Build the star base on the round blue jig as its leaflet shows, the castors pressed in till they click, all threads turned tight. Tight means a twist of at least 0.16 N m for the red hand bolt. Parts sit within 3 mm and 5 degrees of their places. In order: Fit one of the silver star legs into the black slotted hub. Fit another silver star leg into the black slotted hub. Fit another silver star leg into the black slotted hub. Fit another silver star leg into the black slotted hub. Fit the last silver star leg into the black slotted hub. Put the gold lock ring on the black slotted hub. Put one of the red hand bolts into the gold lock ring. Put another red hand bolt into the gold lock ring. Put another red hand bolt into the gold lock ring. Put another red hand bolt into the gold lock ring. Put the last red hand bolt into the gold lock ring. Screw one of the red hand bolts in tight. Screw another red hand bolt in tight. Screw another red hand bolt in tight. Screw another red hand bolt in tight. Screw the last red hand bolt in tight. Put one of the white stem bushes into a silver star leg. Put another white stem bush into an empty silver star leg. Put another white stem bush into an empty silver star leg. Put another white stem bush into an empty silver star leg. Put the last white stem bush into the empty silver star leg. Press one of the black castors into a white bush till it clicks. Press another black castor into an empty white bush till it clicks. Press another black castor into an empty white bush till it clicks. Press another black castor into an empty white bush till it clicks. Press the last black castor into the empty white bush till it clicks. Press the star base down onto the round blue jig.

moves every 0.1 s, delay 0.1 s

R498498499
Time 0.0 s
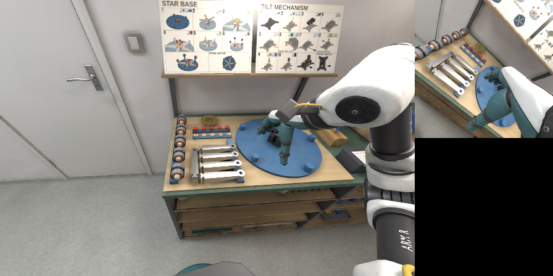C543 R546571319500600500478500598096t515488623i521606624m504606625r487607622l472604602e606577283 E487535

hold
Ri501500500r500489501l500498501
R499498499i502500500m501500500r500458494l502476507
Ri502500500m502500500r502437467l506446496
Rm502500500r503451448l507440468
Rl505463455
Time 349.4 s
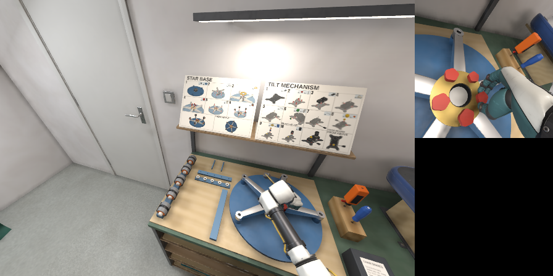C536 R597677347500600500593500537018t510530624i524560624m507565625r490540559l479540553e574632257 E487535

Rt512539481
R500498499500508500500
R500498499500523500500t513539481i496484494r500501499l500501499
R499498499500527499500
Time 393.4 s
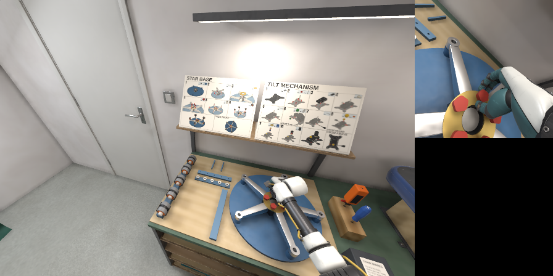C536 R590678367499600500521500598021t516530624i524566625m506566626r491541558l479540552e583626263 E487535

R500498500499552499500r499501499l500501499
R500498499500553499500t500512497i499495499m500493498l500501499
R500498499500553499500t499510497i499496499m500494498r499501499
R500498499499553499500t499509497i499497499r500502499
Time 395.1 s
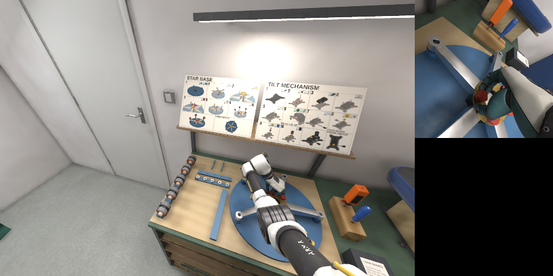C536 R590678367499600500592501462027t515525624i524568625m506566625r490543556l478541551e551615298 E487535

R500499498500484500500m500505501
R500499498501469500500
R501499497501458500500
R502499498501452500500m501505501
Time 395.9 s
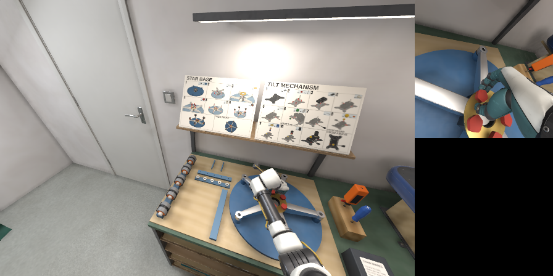C536 R590678367500600499582501557030t515525624i524568625m507570626r490542558l478541552e563630274 E487535

R499498500501447501500r500499505
R499498500501449501500r500499505l500499504
R499497500501451501500r500500502
R499497500501455501500
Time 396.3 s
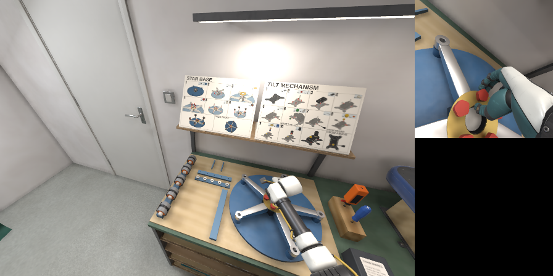C536 R590678367500600499522501597030t515525624i524569626m507569626r490541564l478539558e579628264 E487535

R500497500501458501500r500500501
R500497500501460501500l501500500
R500498500501460500500
R499498500500459500500t500502500i500497500m500498500r500500501l501500501
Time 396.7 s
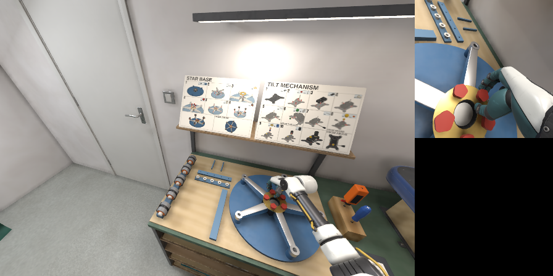C536 R590678367500600500464500593030t515525624i524569626m507569626r490541565l479539558e590620266 E487535

R499497500500460501500t500507499i500495499m499496499l500500501
R499497500500460501500t502524492i498486496m499488495r500500499l500500499
R499498499501462500500t504538483i497479492m499481491r500500497l500500497
R498497499501473500500t503533485
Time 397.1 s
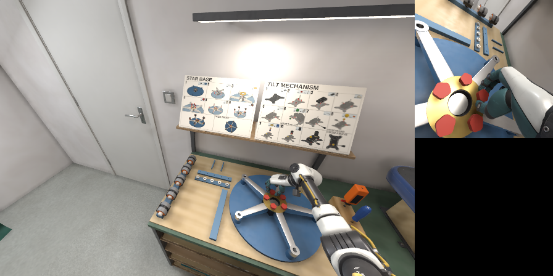C536 R590678367500600499420500560019t516531623i524566625m506565624r490541565l479539558e588614279 E487535

R497496499500489500500t502525490i498484495m500488495r500500497l501501497
R498497499500510500500t502527489m500487495r500500497
R498497499500527499500t501524490i498486495m500489496l501501498
R499497498500537499500t501520493i498489497m500492497r500500497l500500498
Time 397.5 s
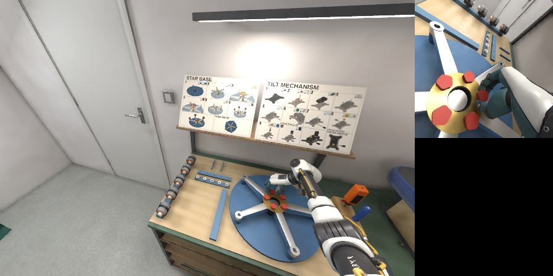C536 R590678367499600499417500555019t516531623i524565625m506565624r490541561l479540555e586611285 E487535

R499498499500540500500t501514495i498492497m500494497l500500498
R499498499501540500500t501512496i498493498m500495498r500501497l500500498
R498497499501541500500t501509497i499494498m500496498l500501498
R499497500501540500500t501507498m500496499
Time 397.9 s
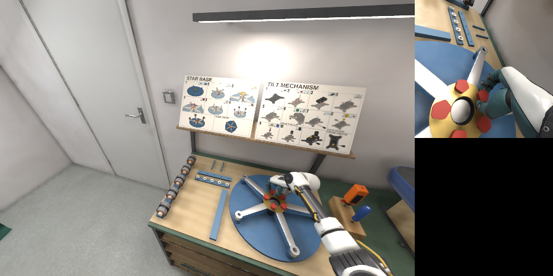C536 R590678367500600499457501591020t515531623i524566625m506566624r490541558l479540552e590618270 E487535

R499497500500541500500t502510497i499493498m500494498r499501499l500501499
R499497500500542500500t502515496i498491498m500493498
R499498500500545500500t502517494i498490497m500493497r499501499
R500498500500548499500t503522492i498488496m499490496r500501499
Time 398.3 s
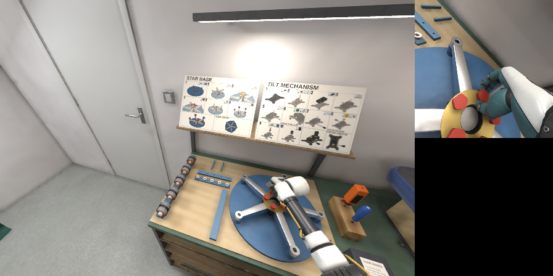C536 R590678367499600500514501599020t515530623i524565625m506565625r490542556l478541551e584625263 E487535

R500498500500552499500t503523491i498487496
R500498500499553499500
R500498500499554499500t501515495i498492497m500494498
R501498499499555499500t501516495i498491497
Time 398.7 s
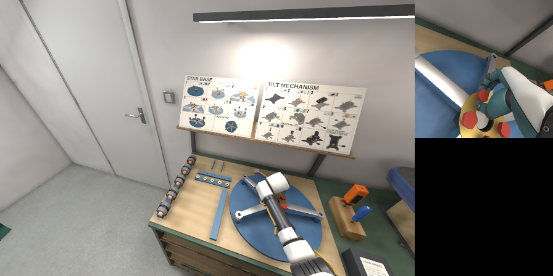C536 R590678367499600500576501565019t516531623i525565625m505565624r490543556l478541551e569631269 E487535

R501498499500555499500t501514496i498492498m501495499
R501497499499553499500t501513496i498493498
R500498498499548499500t501516495i498492498m500495498
R500498498500543500500t501515495i499493498
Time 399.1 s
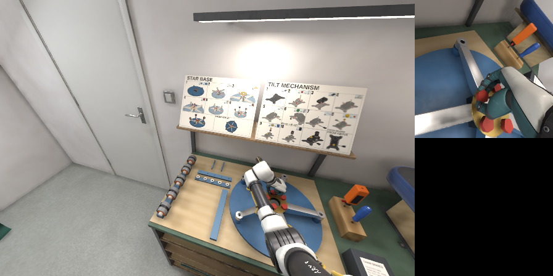C536 R590678367499600500600501495020t515530624i524565625m506564625r490543556l478541551e556625286 E487535

R500497498500530500500t501507498i499497499m500498499
Rt500499500i500501500m500501500
R500498497500492500500t501497500i500503500m500503500
R500498497501473500500m500503500
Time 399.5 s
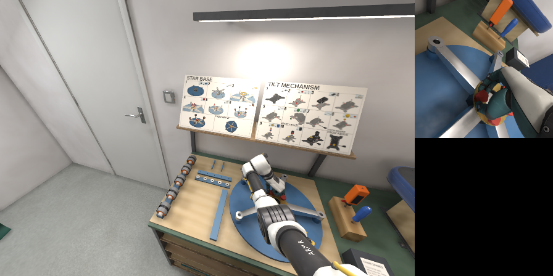C536 R590678367500600500593500462022t515528624i524566625m506565625r490543556l478541551e551615298 E487535

R500499498501461500500
R501499499501453500500t500499500
R500499499500448501500
R499499499500445500500
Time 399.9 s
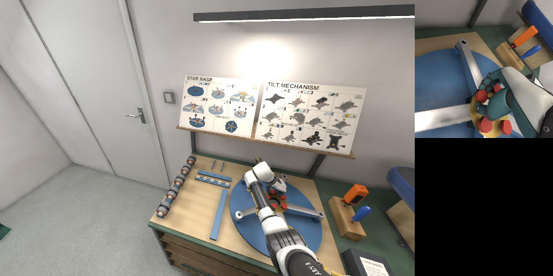C536 R590678367500600500599500516027t516526624i524568625m506567625r490543556l478541551e556626285 E487535

R499498499501445500500r500500501
R499498498501444500500
R499497498501445501500
R498497499501447501500r500499502l500498502
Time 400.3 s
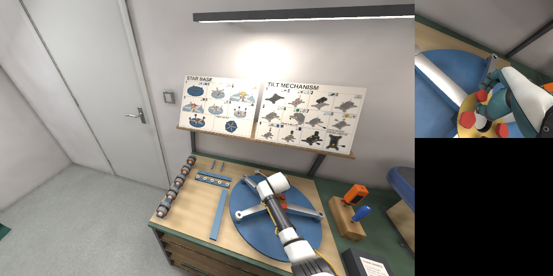C536 R590678367500600499560501580027t516526624i524568625m506567625r490543557l478541551e569631268 E487535

R498497500502450501500
R498498500502453501500l500500502
R499498499501456501500r500500501l501500501
R499498499501458501500
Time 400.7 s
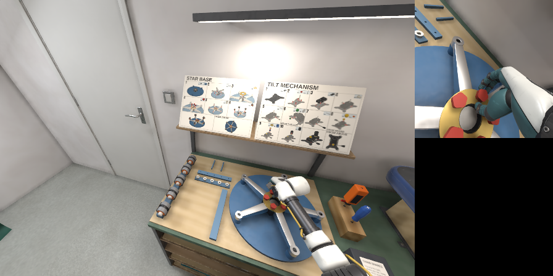C536 R590678367500600499496501600027t516526624i524568625m506567625r490542559l478540553e585625263 E487535

R498497500501459501500l500500501
R498498500500460500500
R499497500500460500500t499502501i499500500m500501501r500498507l500499506
R499497499501461500500
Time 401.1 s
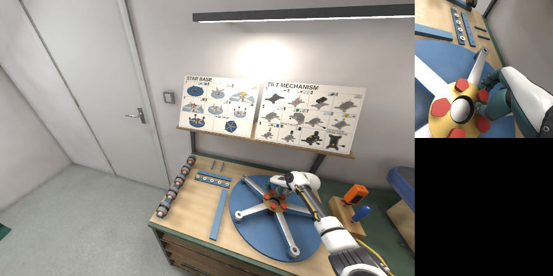C536 R590678367500600499443501582027t516526624i524568625m506568625r490542559l478540554e590618270 E487535

R499497500501462501500t500503500r500499505
R498498499501469501500t501510497i500494499m500494498r500501501l501500500
R497497499500483500500t503527490i499484496m499485494r500501498l501501498
R498498499500501499500t505540480i497478492m499479490r500500497
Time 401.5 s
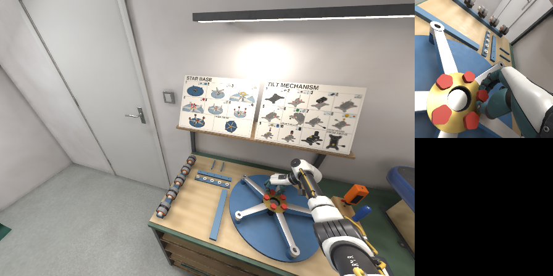C536 R590678367499600500412499547022t515530624i524567625m506566625r490540566l479539559e586611285 E487535

R499498499500521499500t505540479i497478492m499481491r500500497l501500497
R499497498500534500500t505539481i497480493m500483493r500500497l500500498
R499498498500539500500t504535484i498481494m500485494r500500497l500500498
R499498499500540500500t504530487i498484495m500487495r500500497l500500498
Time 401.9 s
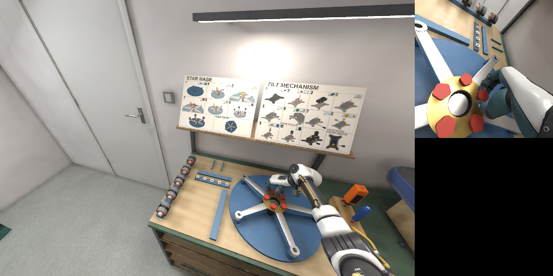C536 R590678367500600499430500571019t515531623i524566625m506564625r490540562l479540556e589614278 E487535

R498498499500541500500t503523491i498487496m500490496r500500497l500501498
R498498499500541500500t502515496i498491498m501494498l500501498
R499498500500540500500t501509497i499494498m501496499r500501497l500501498
R499498500500541499500t501506499i499496499m500498500l500501498
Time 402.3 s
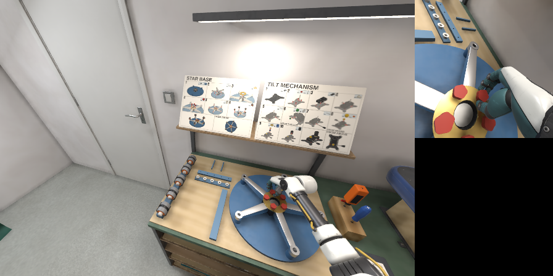C536 R590678367499600500479500598020t515530624i524566625m506565625r490540558l479540553e589620266 E487535

R499499499500544499500t501504499i499497499m500499500
R499499499500547499500t502508498i499496499m500498499r499502500
R500499500500550500500t502512496i499494498m500495498r499502500
R500499500499553500500t502515496i499492498m500494498
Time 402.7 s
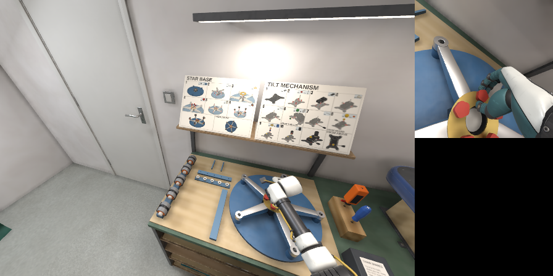C536 R590678367499600500540500591021t515530624i524566625m506566625r490542557l478541551e579628263 E487535

R500498500499554500500t502519494i499490497m500492497r500501499
R500498500499554499500t503522492i498489497m500491497
R500498500499555499500
R500498499499554499500t503520493i498491497m499493497
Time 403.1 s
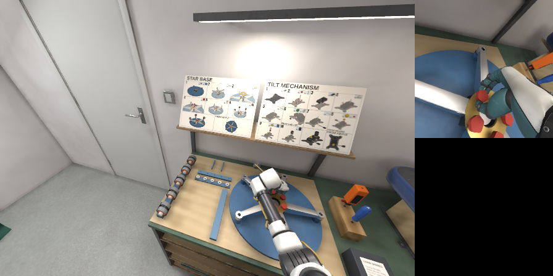C536 R590678367499600500592501539020t515530624i524565625m507564625r490543556l478541551e563630274 E487535

R500498499499550499500t503519494m499494498
R501498499499545500500t503518495i499492498
R500498498499536500500t502511497i499495499m500496499
R500498498500520500500t502502500i500499500m500499500
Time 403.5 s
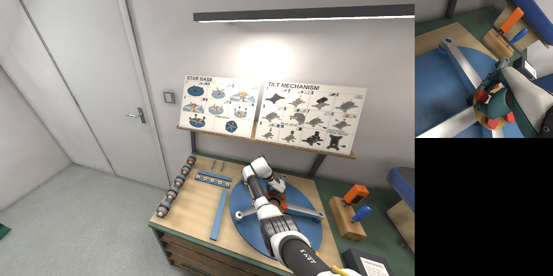C536 R590678367499600500596501472020t512529624i523564625m506564625r490543556l478541551e553620293 E487535

R500499497500507500500t503499500i500502500m500501499
R500499497t503497500i500504500m499503499
hold
Ri500501500
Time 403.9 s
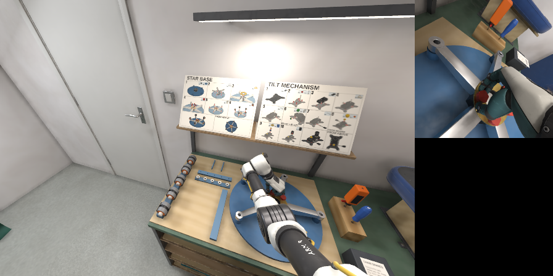C536 R590678367500600500592500462025t514527624i523567625m507565625r490543556l478541551e551615299 E487535

R500499497
hold
R500499497500494501500m499503500
R501499498500487501500
R502499498501475500500m500503500
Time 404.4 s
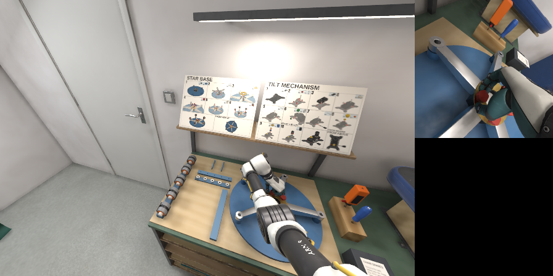C536 R590678367500600500593500464026t515526624i523568625m506566625r490543556l478541551e551616298 E487535

R502499499501464500500
R501500498501457501500m501504500
R500499499501455501500m500502500
R499498499501455500500m500499500
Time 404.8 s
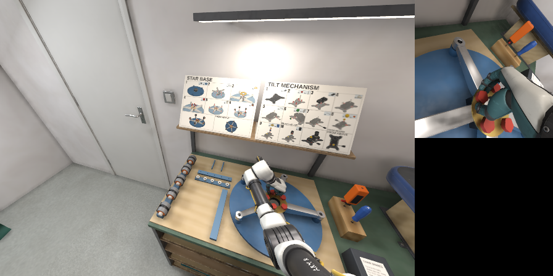C536 R591678368499600500600501507028t515525624i523568625m506569625r490543556l478541551e556626285 E487535

R499497499501455500500
R499497499501455500500t500502499
R499498499501456500500t500501500r500499501l500500501
R499498500501469500500
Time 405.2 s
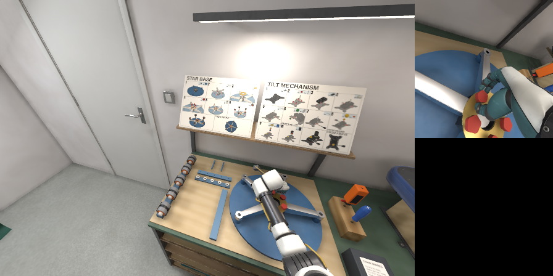C536 R590678368499600500577501563027t515526624i523568625m506568625r490543556l478541551e566631271 E487535

R499497500501486500500r500500501
hold
Rt500499500i500498500m500498500r500498508l501498507
Ri500496500m500496500r500497509
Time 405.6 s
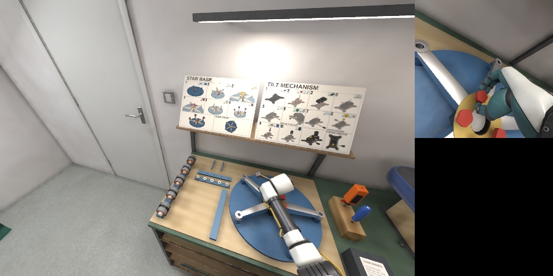C536 R590678368500600500557500582028t515525624i523568625m506568625r490543557l478541552e572630266 E487535

hold
Ri500496500m500496500r500500502l500500502
Ri500496500m500496500
R499499499i500501500
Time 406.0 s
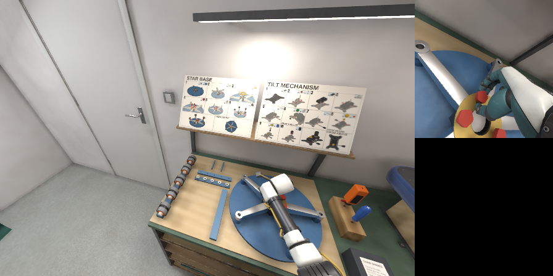C536 R590678368500600500557500582024t515524624i524563626m506563625r490540566l479539559e572630266 E487535

Rt501512497i499495498m500496498r500500499l500500499
Rt503528491i498487495m499489495r500500497l500500497
R499499499500501500500t504533487i498484494m499486493l501500497
R499498499500514500500t503527491i498486496m499488495r500500497
R499498500499531500500t504528490i498484495m500486494r500500497l501501498
R499498500499543500500t505532487i497482493m500486493l501501498
